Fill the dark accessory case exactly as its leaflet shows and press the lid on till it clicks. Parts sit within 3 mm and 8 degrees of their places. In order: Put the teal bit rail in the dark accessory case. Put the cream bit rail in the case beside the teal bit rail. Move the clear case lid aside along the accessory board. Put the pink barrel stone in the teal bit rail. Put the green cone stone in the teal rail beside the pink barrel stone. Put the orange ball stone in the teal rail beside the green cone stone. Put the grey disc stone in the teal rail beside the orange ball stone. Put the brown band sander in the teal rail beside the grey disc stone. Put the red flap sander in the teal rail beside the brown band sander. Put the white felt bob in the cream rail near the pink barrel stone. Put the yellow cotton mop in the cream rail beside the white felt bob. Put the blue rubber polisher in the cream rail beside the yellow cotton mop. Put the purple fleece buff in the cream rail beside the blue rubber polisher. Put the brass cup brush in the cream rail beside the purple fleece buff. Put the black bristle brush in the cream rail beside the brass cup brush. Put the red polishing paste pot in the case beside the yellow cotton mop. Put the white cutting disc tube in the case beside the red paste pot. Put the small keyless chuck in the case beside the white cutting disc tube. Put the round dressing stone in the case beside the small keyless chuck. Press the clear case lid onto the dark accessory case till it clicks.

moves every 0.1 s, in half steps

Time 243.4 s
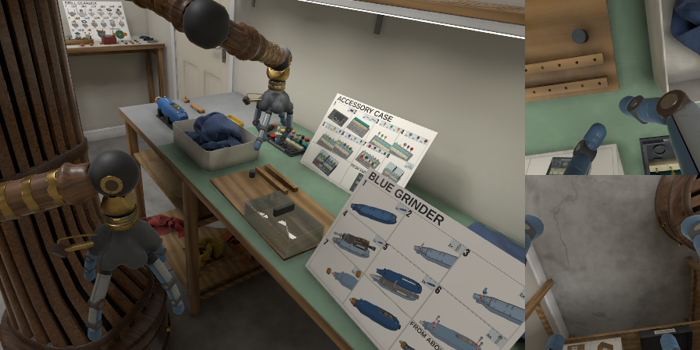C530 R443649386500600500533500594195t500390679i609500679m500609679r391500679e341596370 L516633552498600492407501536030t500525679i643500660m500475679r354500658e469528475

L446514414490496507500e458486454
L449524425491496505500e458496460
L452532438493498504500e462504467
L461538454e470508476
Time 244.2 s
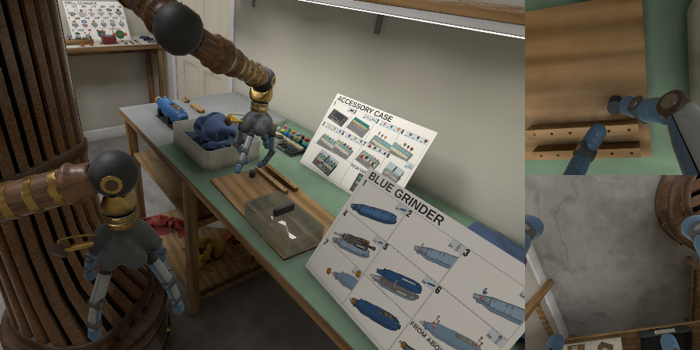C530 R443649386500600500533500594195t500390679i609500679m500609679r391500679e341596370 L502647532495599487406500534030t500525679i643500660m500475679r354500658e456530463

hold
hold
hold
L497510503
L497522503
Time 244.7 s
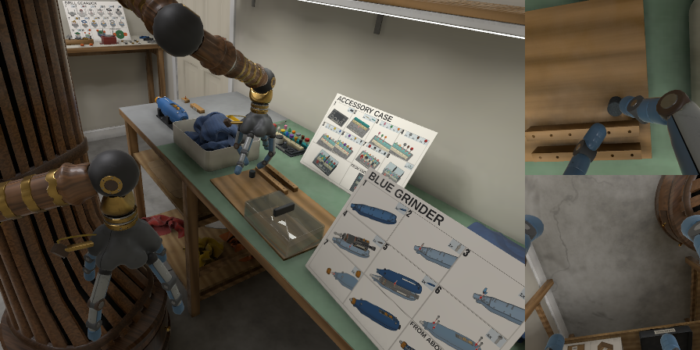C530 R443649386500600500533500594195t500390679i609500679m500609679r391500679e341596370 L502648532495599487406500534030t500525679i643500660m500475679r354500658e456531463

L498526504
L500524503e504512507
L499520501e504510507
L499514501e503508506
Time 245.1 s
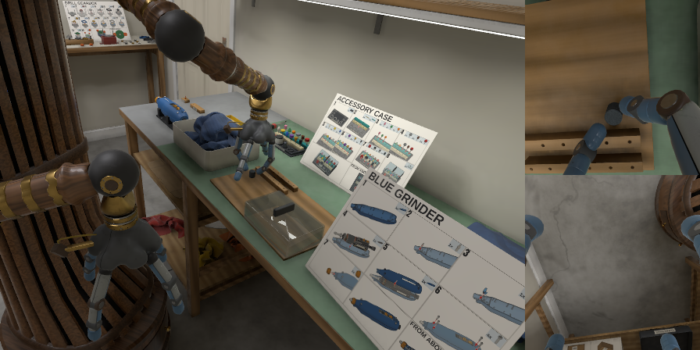C530 R443649386500600500533500594195t500390679i609500679m500609679r391500679e341596370 L502653532495599487406500534030t500525679i643500660m500475679r354500658e456534464

L498508504
hold
hold
L499498501t500496500m500503500
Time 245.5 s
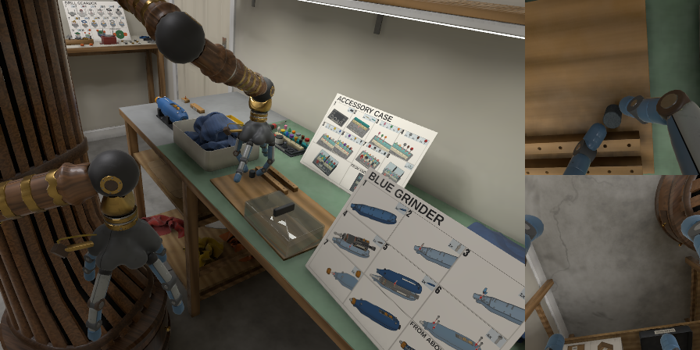C530 R443649386500600500533500594195t500390679i609500679m500609679r391500679e341596370 L502654532495599487406500534029t500525679i643500660m500476679r354500658e456535465

Lt500494500m500505500
Lt500494500m500506500
Lt500494500m500506500
Lm500503500
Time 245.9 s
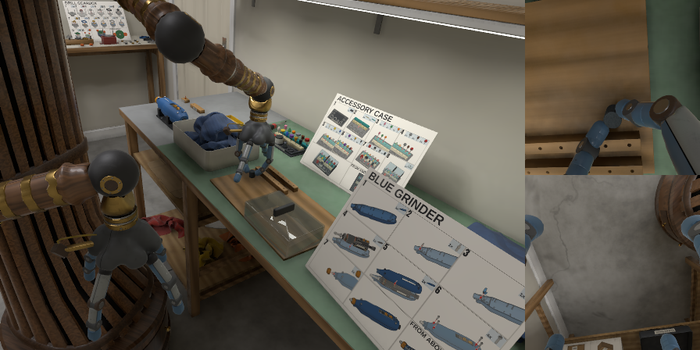C530 R443649386500600500533500594195t500390679i609500679m500609679r391500679e341596370 L502654532495599487406500534019t500518680i643500660m500480680r354500658e456535465

Lt500496498i502500498m500505497r501500501
Lt500494496i498500501m500510494r505500504
Li493500505r509500508
Lt500492496i492500506m500511495
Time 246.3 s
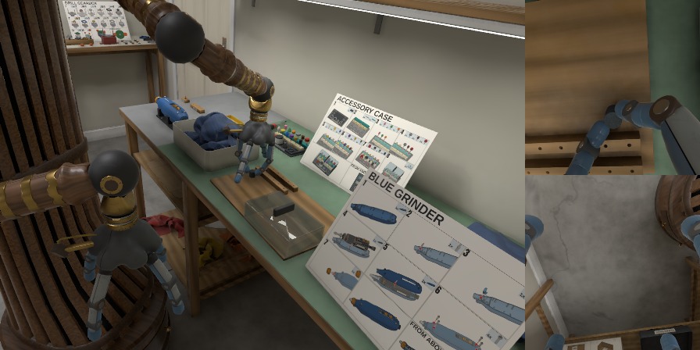C530 R443649386500600500533500594195t500390679i609500679m500609679r391500679e341596370 L502654532495599487406500534017t500518679i635500667m500481679r360500663e456535465

Li495500504r508500506
Li498500501r508500506
Lr508500506
Li499500500r508500505
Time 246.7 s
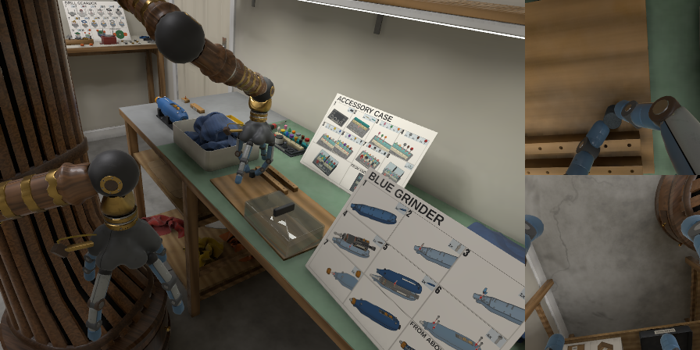C530 R443649386500600500533500594195t500390679i609500679m500609679r391500679e341596370 L502654532495599487406500534017t500517679i630500670m500481680r369500670e456535465

L500496503i495500503r504500502
L503482503i493500504
L508466506i493500504r504500502
L522454512r506500503
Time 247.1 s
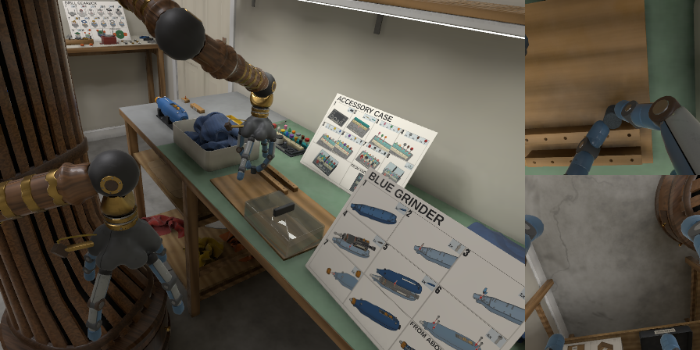C530 R443649386500600500533500594195t500390679i609500679m500609679r391500679e341596370 L504649533495599487406500534017t500517679i623500674m500481680r375500673e456533464

L537448523i496500502r507500504e529472514
L547450544501500499500e541476528
L552454564504500499500i497500501r504500502e545488538
L548464578504500499500e546500545
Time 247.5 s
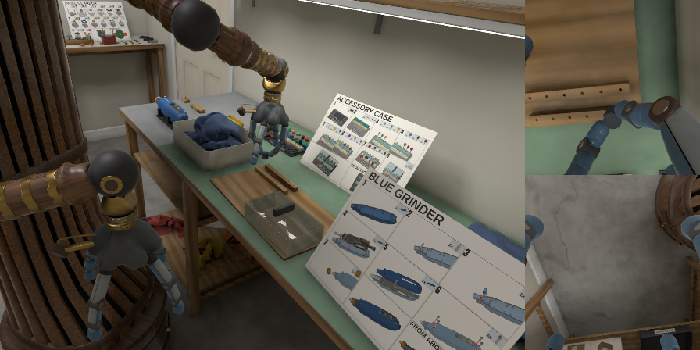C530 R443649386500600500533500594195t500390679i609500679m500609679r391500679e341596370 L515638543496599489406500534017t500517679i619500676m500481680r381500676e464528469

L545474586506500497500i497500501e547504549
L541484590507500496500i497500501r502500501e545512553
L541490590507500496500e542516556
L542498591507500496500e541520560
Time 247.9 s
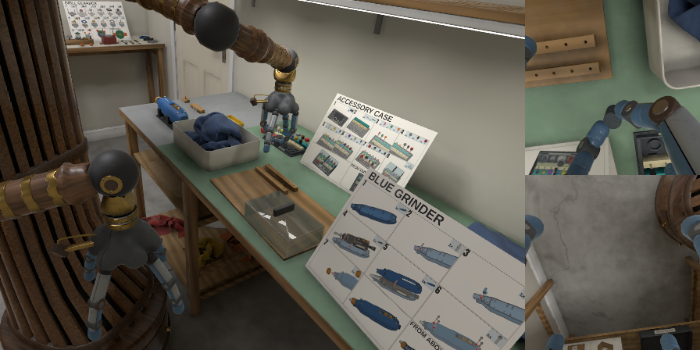C530 R443649386500600500533500594195t500390679i609500679m500609679r391500679e341596370 L524635563498600494406500534017t500517679i616500677m500481680r383500677e474530481

L543506590507498496500e539522564
L544514587507498496500e536526567
L544522582506500497500e532528568
L540530571504500496500e528528567
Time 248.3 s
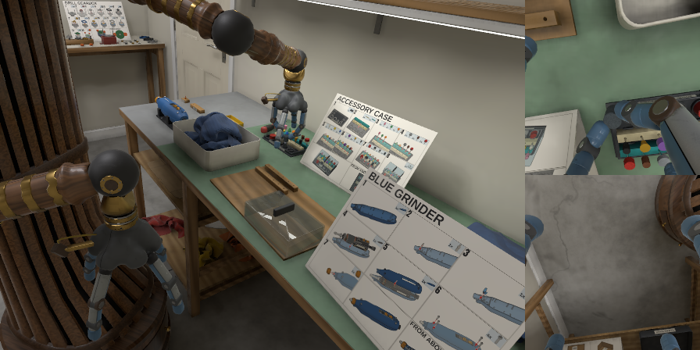C530 R443649386500600500533500594195t500390679i609500679m500609679r391500679e341596370 L534639581499600498406499534017t500517679i616500677m500481680r383500677e483535497

L535534560504500496500e521528559
L526538544e514528549
L520538528
L511536515
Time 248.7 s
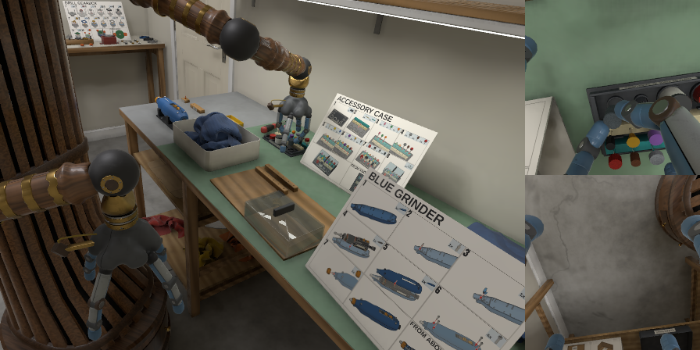C530 R443649386500600500533500594195t500390679i609500679m500609679r391500679e341596370 L540648590499600500406499533017t500517679i616500677m500481680r383500677e487541508

L504528507
L500514503
hold
hold
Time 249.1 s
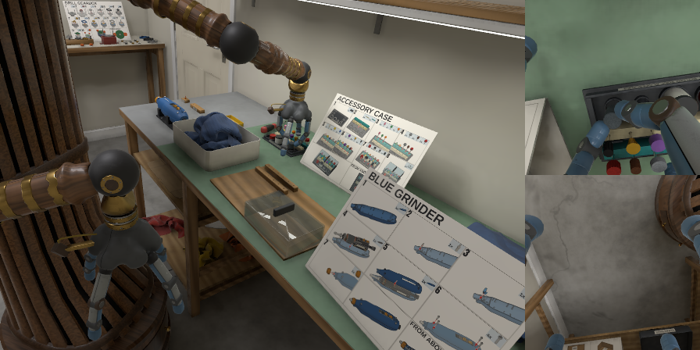C530 R443649386500600500533500594195t500390679i609500679m500609679r391500679e341596370 L540651591500600500406500533017t500517679i616500677m500481680r383500677e486544510

hold
Lt500494497m501512494
L499502501
L498506504
L500508506
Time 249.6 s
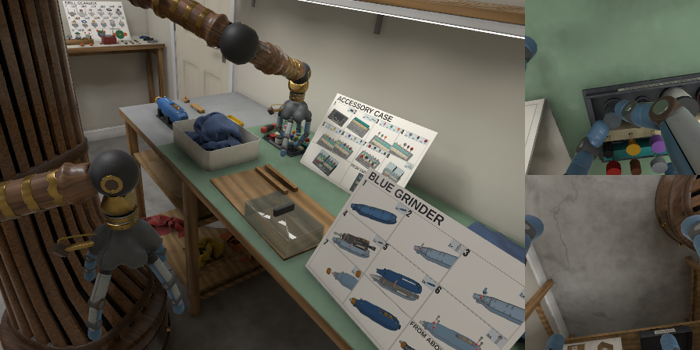C530 R443649386500600500533500594195t500390679i609500679m500609679r391500679e341596370 L541652591500600500406500533017t500517679i616500677m500481679r383500677e486544510

L500506506
L498506504
L500506500
L500504497
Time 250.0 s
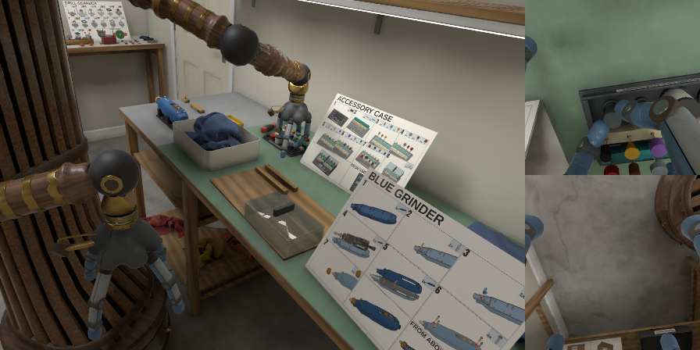C530 R443649386500600500533500594195t500390679i609500679m500609679r391500679e341596370 L541653591500600500406500533017t500517679i616500677m500481679r383500677e486545511

L497502497
L493500498
L494500500
L499502499
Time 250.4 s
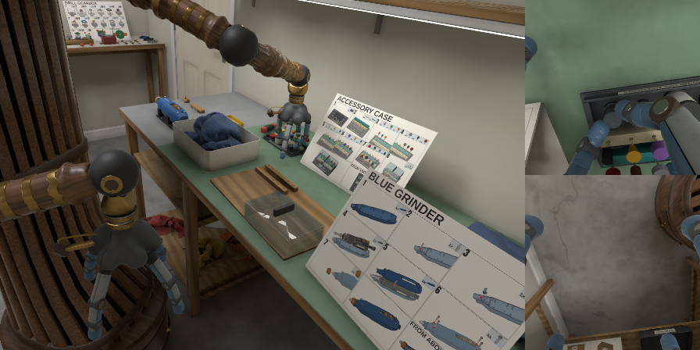C530 R443649386500600500533500594195t500390679i609500679m500609679r391500679e341596370 L540654591500600500406500533017t500518679i616500677m500481679r383500677e486545511

L500502500
hold
L497500503
hold
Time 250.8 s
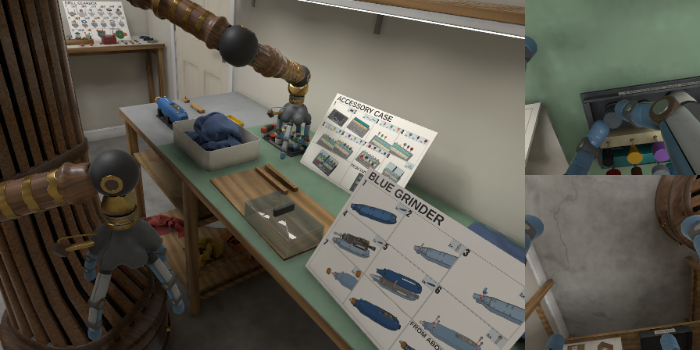C530 R443649386500600500533500594195t500390679i609500679m500609679r391500679e341596370 L540654591500600500406500533017t500518679i616500677m500481679r383500677e486546511

hold
hold
Lt500496498m500507497
Lt500499500m500501500
Lt500501500m500499500
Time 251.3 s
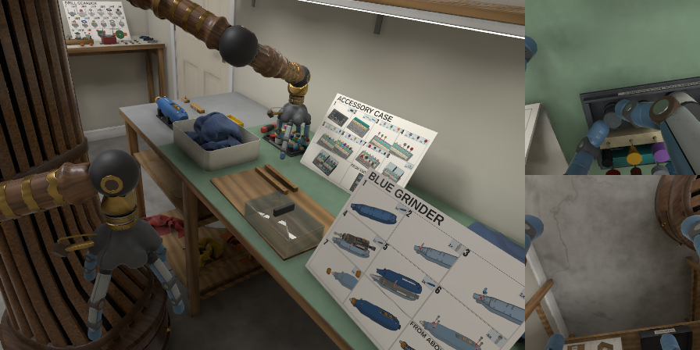C530 R443649386500600500533500594195t500390679i609500679m500609679r391500679e341596370 L540654591500600500406500533018t500518680i616500677m500480680r383500677e486546511

Lt500501500m500499500
Lt500502499m500498499
Lt500503499m500498499
Lt500504500m500496500
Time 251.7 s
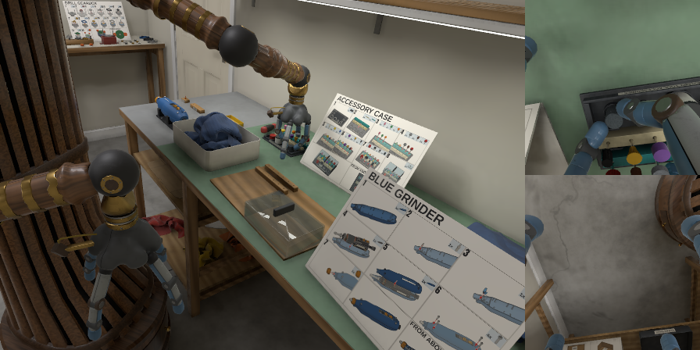C530 R443649386500600500533500594195t500390679i609500679m500609679r391500679e341596370 L540654591500600500406500533022t500521679i616500677m500479679r383500677e486546511

Lt500503500i512500494m500498500r488500493
L499492501t500501500i520500489r483500490
L499476501i520500488r483500490e507482499
L496458498i516500489m500501500r484500489
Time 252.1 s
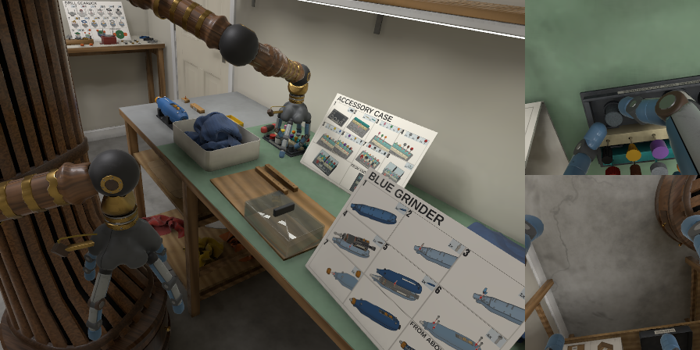C530 R443649386500600500533500594195t500390679i609500679m500609679r391500679e341596370 L540652591500600500406500533027t500523679i633500668m500477679r368500669e486544510

L491442490i511500491r487500490
L484436477i508500494
L485438457i505500496r495500495e490464450
L487446444e486466448
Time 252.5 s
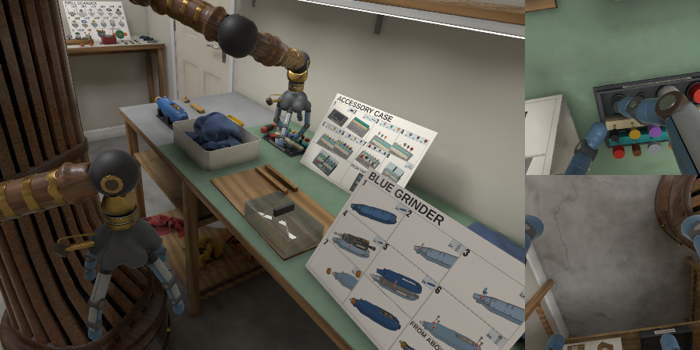C530 R443649386500600500533500594195t500390679i609500679m500609679r391500679e341596370 L538641587501600500406501533026t500523679i644500659m500477679r356500659e485537502

L493456436e480470445
L498466438r498500499
L500474443
L501480453
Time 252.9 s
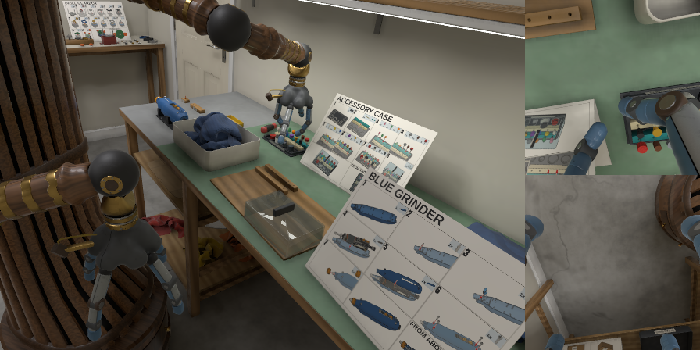C530 R443649386500600500533500594195t500390679i609500679m500609679r391500679e341596370 L537631572501600500406500533026t500523679i646500658m500477679r353500657e480531490

L502486463r501500501
L501492475
L499496490
hold
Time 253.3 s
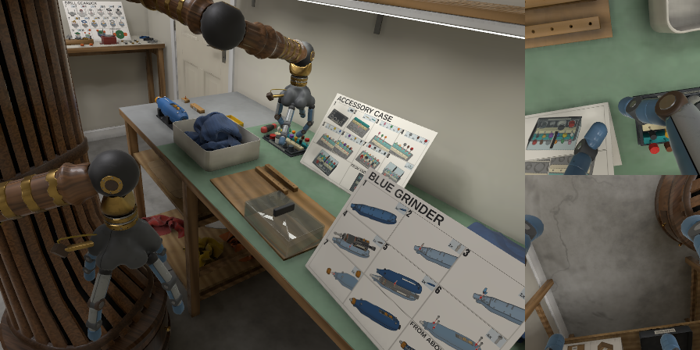C530 R443649386500600500533500594195t500390679i609500679m500609679r391500679e341596370 L538629566500600500406500533026t500523679i646500658m500477679r354500657e478530486

hold
hold
hold
Lt500502501i499500501m500497501r501500501
Lt500519506i492500506m500480505r508500506
